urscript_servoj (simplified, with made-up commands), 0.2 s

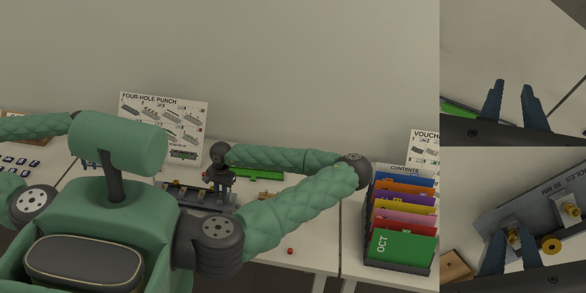R joints 88 43 -104 117 -100 76 -90, 662 -128 79, 1 0 -100, 26 97 0, 20. L joints 102 74 -110 125 87 -81 71, 603 393 172, 0 -1 -100, -34 94 -1, 26. Torso joints 668. Base. Camera -670 -395 1296, 79 16 -59, 21 -98 2
right: servoj([1.5369, 0.7536, -1.8233, 2.0379, -1.7396, 1.3342, -1.5679])
right: rq_move(208)
left: servoj([1.7777, 1.2882, -1.9160, 2.1847, 1.5267, -1.4085, 1.2382])
left: rq_move(196)
set_torso([0.668])
set_base([0.000, 0.000, 0.0000])

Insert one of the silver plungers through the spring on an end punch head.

right: servoj([1.5599, 0.7593, -1.8050, 2.0487, -1.7097, 1.3588, -1.5706])
right: rq_move(190)
set_base([0.000, 0.000, 0.0001])
